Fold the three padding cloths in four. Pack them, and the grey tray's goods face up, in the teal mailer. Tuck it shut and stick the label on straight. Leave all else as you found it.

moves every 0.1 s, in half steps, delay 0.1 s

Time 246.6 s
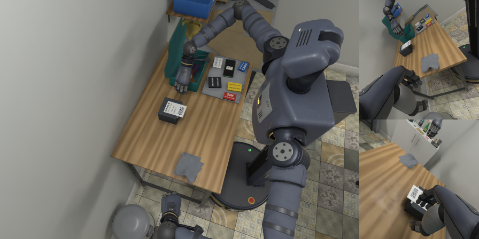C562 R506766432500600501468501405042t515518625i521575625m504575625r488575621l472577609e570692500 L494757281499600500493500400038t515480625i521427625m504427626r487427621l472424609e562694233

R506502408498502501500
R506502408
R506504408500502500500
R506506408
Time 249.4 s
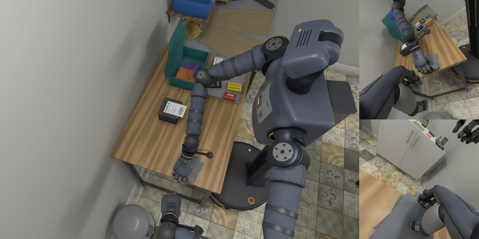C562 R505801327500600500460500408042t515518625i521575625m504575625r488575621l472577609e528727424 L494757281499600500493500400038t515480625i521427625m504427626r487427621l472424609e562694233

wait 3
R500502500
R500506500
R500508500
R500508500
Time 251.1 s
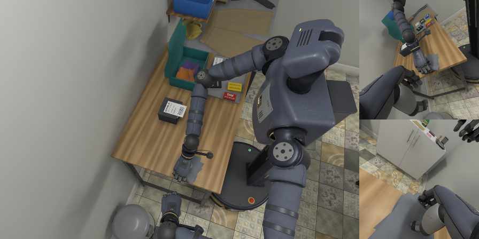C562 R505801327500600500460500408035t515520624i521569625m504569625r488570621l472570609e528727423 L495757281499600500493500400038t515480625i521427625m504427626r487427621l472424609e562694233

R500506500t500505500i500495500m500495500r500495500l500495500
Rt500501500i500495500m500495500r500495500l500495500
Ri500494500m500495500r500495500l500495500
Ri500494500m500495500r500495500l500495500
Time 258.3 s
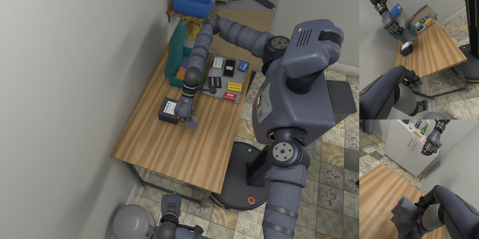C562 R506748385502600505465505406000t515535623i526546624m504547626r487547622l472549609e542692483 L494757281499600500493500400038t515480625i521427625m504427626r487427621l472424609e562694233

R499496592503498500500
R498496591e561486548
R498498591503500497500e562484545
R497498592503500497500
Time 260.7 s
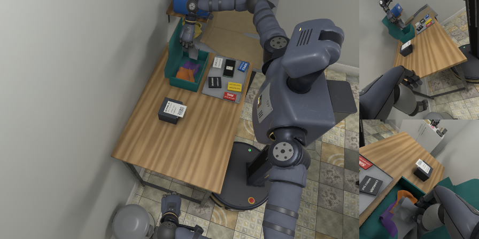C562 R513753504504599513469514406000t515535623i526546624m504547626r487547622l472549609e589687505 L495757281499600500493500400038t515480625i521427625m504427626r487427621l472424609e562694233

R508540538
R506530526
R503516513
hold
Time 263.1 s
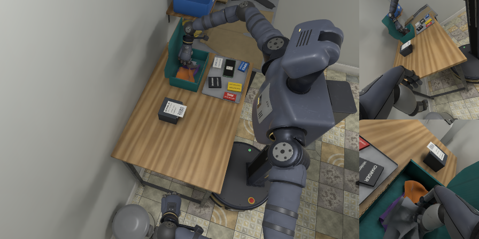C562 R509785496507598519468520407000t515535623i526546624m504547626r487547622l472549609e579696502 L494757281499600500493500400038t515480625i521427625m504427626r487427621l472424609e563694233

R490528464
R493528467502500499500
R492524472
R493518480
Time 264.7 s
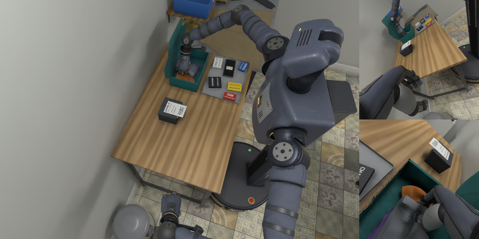C562 R506793487507598520468521408022t515528624i522564626m504566626r487565623l471569610e574699500 L494757281499600500493500400038t515480625i521427625m504427626r487427621l472424609e562694233

Rm500508499r500509499l501508499
Rt500497500i500503499r500505500
Rr500504500
hold
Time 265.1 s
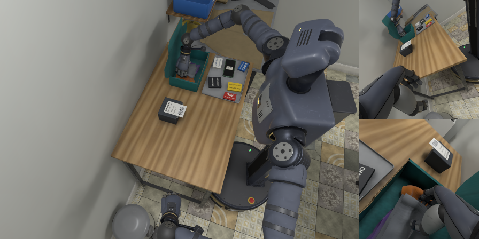C562 R506793487507598520468521408040t515519624i521574625m504574625r487574622l472576609e574699500 L494757281499600500493500400038t515480625i521427625m504427626r487427621l472424609e562694233

hold
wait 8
R500484500498498501500
R500466500
R503446500494500502500
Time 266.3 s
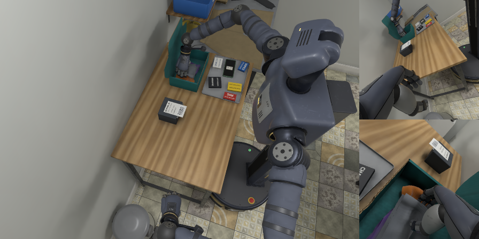C562 R506789487506598520469521407040t515519624i521574625m504574625r487575622l472576609e575698501 L494757281499600500493500400038t515480625i521427625m504427626r487427621l472424609e562694233

R506432500491504502500
R512424505490506503500
R521426509488508505500
R526438509488514505500
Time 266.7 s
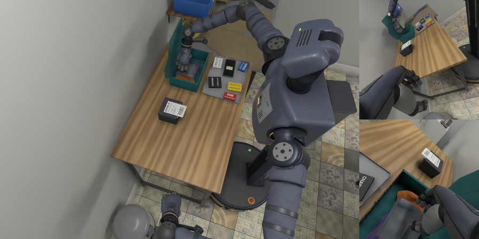C562 R508776487504599514466514407040t515519624i521574625m504574625r487575622l472576609e584692504 L494757281499600500493500400038t515480625i521427625m504427626r487427621l472424609e562694233

R532450510488518505500
R540460510488522505500
R544468512488524505500
R540478510490520503500
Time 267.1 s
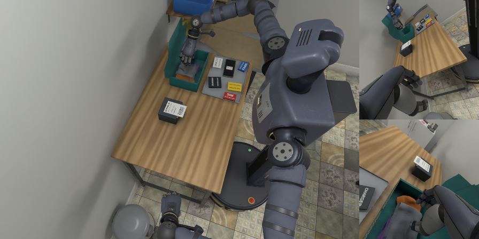C562 R517765489501600504450504413040t515519624i521574625m504574625r487575622l472576609e598687506 L494757281499600500493500400038t515480625i521427625m504427626r487427621l472424609e562694233

R532488510493514504500
R518496506496508501500
hold
hold
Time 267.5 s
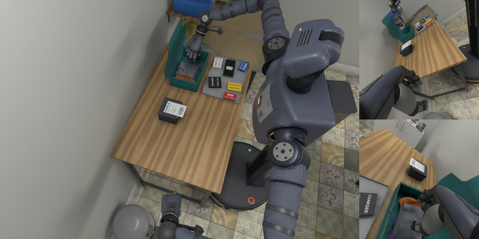C562 R521763490500600500444500417040t515519624i521574625m504574625r487575622l472576609e603684506 L495757281499600500493500400038t515480625i521427625m504427626r487427621l472424609e562694233

R508500501500506500500t500496500i500504500m500505500r500504500l501505500
R522500505500512500500t500488500i500513500m500513500r500513500l501513500
R536502509500518500500t500482500i500518500m500518500r500518500l500517498
R547506512500524500500m500514500e554484496
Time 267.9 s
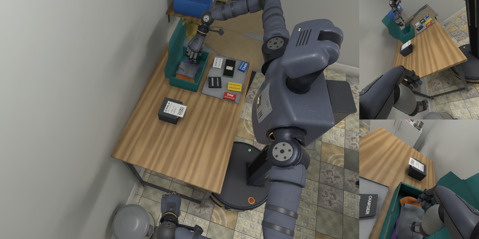C562 R525764491500600500438500422063t515508625i521586625m504586625r487587622l472590609e608682505 L494757281499600500493500400038t515480625i521427625m504427626r487427621l472424609e562694233

R555510516500532500500l500505498
R560510515500536500500
R564514514500538500500
R564516514500538500500
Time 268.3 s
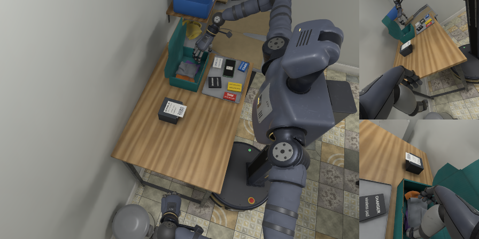C562 R536766494500600500422500437078t515500624i521593625m504593625r487593622l473593608e622677502 L494757281499600500493500400038t515480625i521427625m504427626r487427621l472424609e562694233

R561516514500536500500
R560518512500536500500
R560520512500536500500
R562520511500536500500
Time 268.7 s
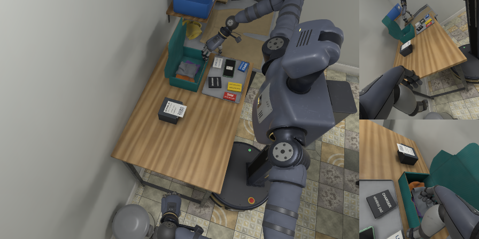C562 R549769497500600500408500461078t515500624i521593625m504593625r487594622l473592608e632671498 L494757281499600500493500400038t515480625i521427625m504427626r487427621l472424609e562694233

R560522509500538500500
R562524508500538500500
R560528506500536500500
R558532506500536500500
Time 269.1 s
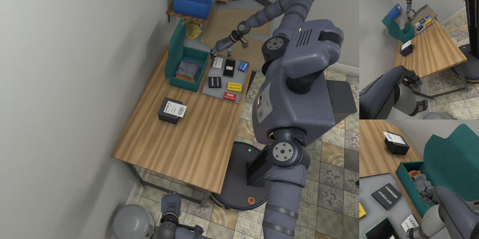C562 R563774498500600500401500488078t515500624i521593625m504593625r487594622l473592608e640669493 L494757281499600500493500400038t515480625i521427625m504427626r487427621l472424609e562694233

R553538507500536500500
R548544507500536500500
R538550505500528500500
R528554502502520499500
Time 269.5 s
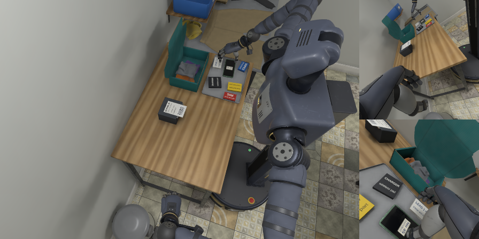C562 R574784500499600500401499517078t515500624i521593625m504593625r487594622l473592608e645672491 L495757281499600500493500400038t515480625i521427625m504427626r487427621l472424609e562694233

R517548501502512499500
R511538501499506498500
R506522500
R503508500500502500500
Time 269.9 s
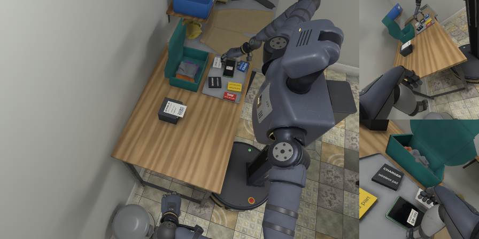C562 R577792500500600499403500523078t515500624i521593625m504593625r487594622l473592608e645679491 L494757281499600500493500400038t515480625i521427625m504427626r487427621l472424609e562694233

hold
hold
R500504500
R500510500
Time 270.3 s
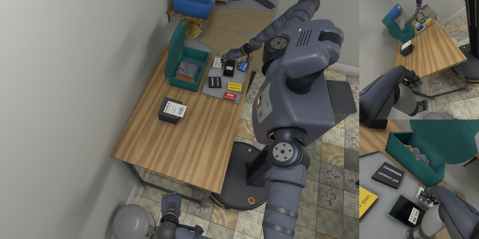C562 R577793500500600500403500523078t515500624i521593625m504593625r487594622l473592608e645679491 L494757281499600500493500400038t515480625i521427625m504427626r487427621l472424609e562694233

R498514501
R500518500
R500522500
R501522502502500499500
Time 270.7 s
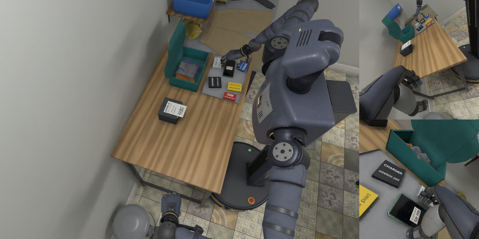C562 R577796500500600500403500523078t515500624i521593625m504593625r487594622l473592608e645683492 L494757281499600500493500400038t515480625i521427625m504427626r487427621l472424609e562694233

R505518506503500497500e470498517
R501512502502500499500e451482529
R497506497498498501500e457486523
Re484494509
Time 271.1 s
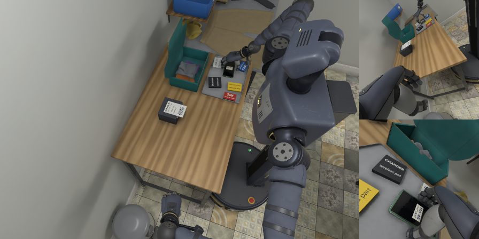C562 R578800500500600501403500523078t515500624i521593625m504593625r487594622l473592608e637681496 L495757281499600500493500400038t515480625i521427625m504427626r487427621l472424609e563694233

hold
hold
hold
R500502500
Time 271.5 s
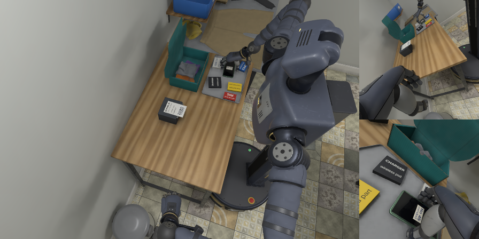C562 R578800500500600500403500523078t515500624i521593625m504593625r487594622l473592608e637681496 L495757281499600500493500400038t515480625i521427625m504427626r487427621l472424609e562694233

hold
R500502500
R500502500
R500504500
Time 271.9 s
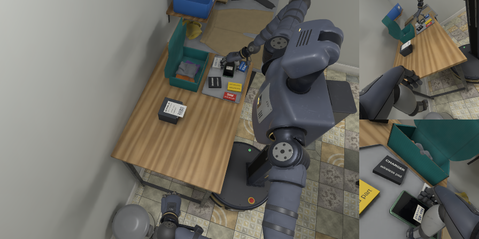C562 R578800500500600500403500523078t515500624i521593625m504593625r487594622l473592608e637681496 L495757281499600500493500400038t515480625i521427625m504427626r487427621l472424609e562694233

hold
hold
hold
R500502500
R500504500500502503500
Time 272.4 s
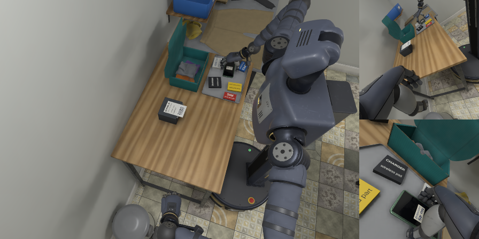C562 R578801500499600500403499523078t515500624i521593625m504593625r487594622l473592608e637682496 L495757281499600500493500400038t515480625i521427625m504427626r487427621l472424609e562694233

Rm501502501
R500504500
R500504500
Rm500501500
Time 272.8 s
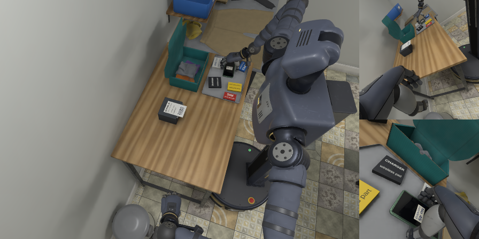C562 R577801500498600501403498524079t515500624i521593625m504593626r487594622l473592608e634681498 L495757280499600500493500400038t515480625i521427625m504427626r487427621l472424609e562694233

hold
hold
Rt500506500i500493500m500495500r500495500l500494501e487496506
Rl500494501
Ri500494500l500496500
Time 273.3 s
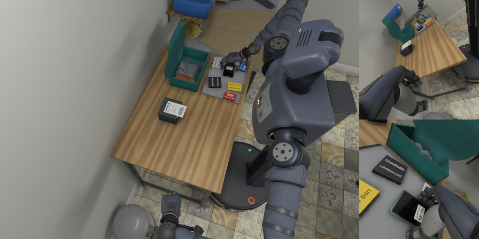C562 R577801500499600500403498524076t515500624i521589625m504593625r487591622l473588610e633680498 L495757280499600500493500400038t515480625i521427625m504427626r487427621l472424609e562694233

Rt500507500i500499500m500495500r500495500l499501499
Ri500501500m500495500
Rt500507500m500495500r500495500
Rt500507500m500495500r500499500l499503498
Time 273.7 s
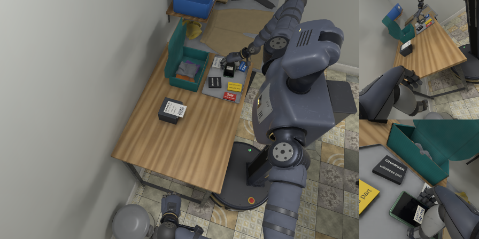C562 R577801500499600500403499524071t515503624i521587625m504590625r487586622l473583611e633680498 L495757280499600500493500400038t515480625i521427625m504427626r487427621l472424609e562694233

Rt500503500m500495500l499503498
Rm500495500r500501500l499508498
Rm500495500
Rm500495500
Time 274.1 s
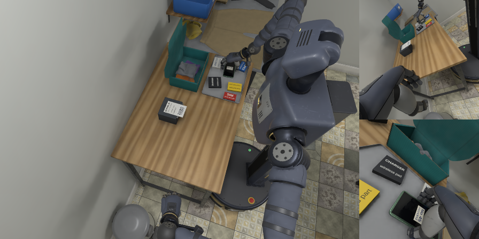C562 R577801500498600500403498524070t515503624i521588625m504588625r487586622l473586610e633680498 L495757280499600500493500400038t515480625i521427625m504427626r487427621l472424609e562694233

Rm500495500
hold
Rm500495500
Rt500508501i500496501m500499500
Rt501516500i499492500m500497499r500499500
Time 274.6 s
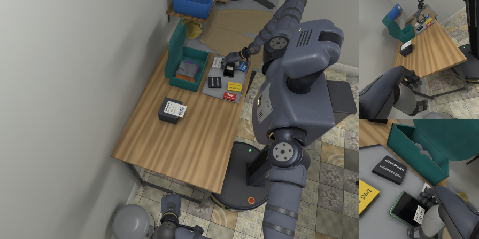C562 R577801500498600500403498524068t515503624i521586626m504587625r487586622l472591609e633680498 L495757280499600500493500400038t515480625i521427625m504427626r487427621l472424609e562694233

Rt501524499i499489500m500495499r500498500l500499500
Rt501524498i500490499m500494499r500497500
Rt501524499i500489500m500494500l500499500
Rt501524498l500498501
hold
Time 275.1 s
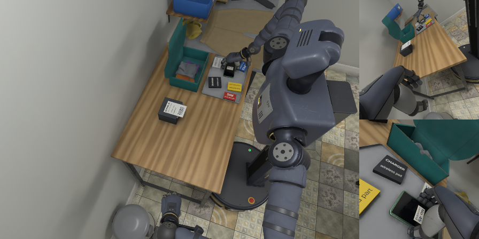C562 R578801500499600500403499524065t515505624i521585626m504586625r487585622l472589609e633680498 L495757280499600500493500400038t515480625i521427625m504427626r487427621l472424609e562694233

Ri500489499m500494499
Rl500501500
hold
hold
hold
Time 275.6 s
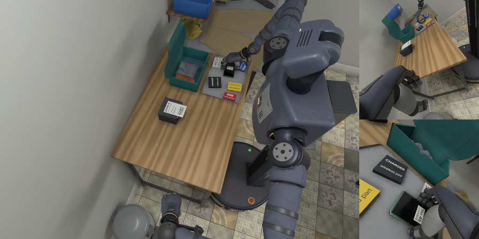C562 R578801500499600500403499524065t515505624i521585625m504586625r487585622l472588610e633680498 L495757280499600500493500400038t515480625i521427625m504427626r487427621l472424609e562694233

R498498501
R498494501e496494501
R498488501e496488501
R499482498e503486497
R502476499e505480496
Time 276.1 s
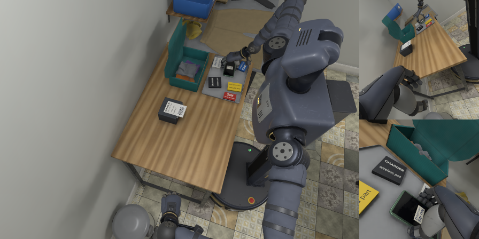C562 R577799500499600500403499524065t515506624i521586625m504586625r487585622l472588610e633678498 L494757281499600500493500400038t515480625i521427625m504427626r487427621l472424609e562694233

R502470499e506474495
R502466499e509472492
R500464500
R496458501
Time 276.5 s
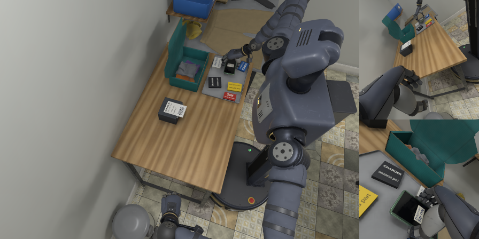C562 R577792500499600500403499524065t515506624i521586625m504586625r487585622l472588610e635672497 L494757281499600500493500400038t515480625i521427625m504427626r487427621l472424609e562694233

R491454502
R487456503
R486464502
R488478502
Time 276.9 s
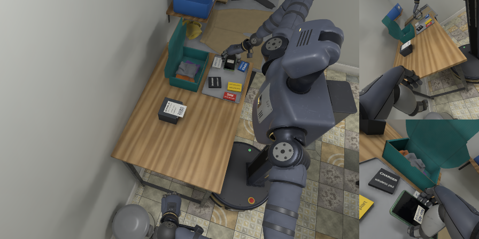C562 R575783501499600500403499524065t515506624i521586625m504586625r487585622l472588610e637665494 L495757281499600500493500400038t515480625i521427625m504427626r487427621l472424609e562694233

hold
hold
hold
R493492498
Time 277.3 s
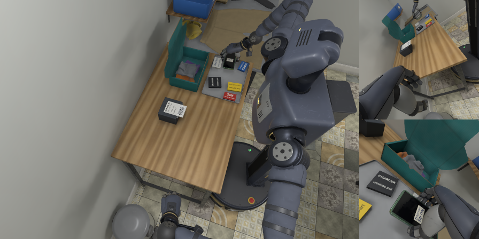C562 R574782501499600500403499524065t515506624i521586625m504586625r487585622l472588610e637665494 L495757281499600500493500400038t515480625i521427625m504427626r487427621l472424609e562694233

R482482497
R469474495500502500500
R458468494
R449466493500502500500
